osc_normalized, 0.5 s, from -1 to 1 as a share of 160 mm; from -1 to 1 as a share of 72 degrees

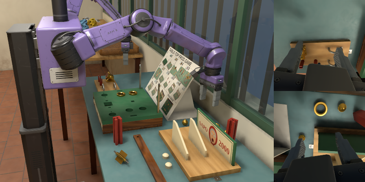R 649 -231 151, 0 0 -100, 28 -96 0, 68. L 400 369 172, 0 0 -100, -20 -98 0, 70. Base. Camera 74 -1231 653, 22 90 -38, 97 -24 0

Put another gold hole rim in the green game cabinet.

[0.001, 0.001, 0.000, 0.000, 0.000, 0.000, -0.45, 0.001, 0.001, -0.001, 0.000, 0.000, 0.000, -0.49, 0.279, 0.000, 0.000]
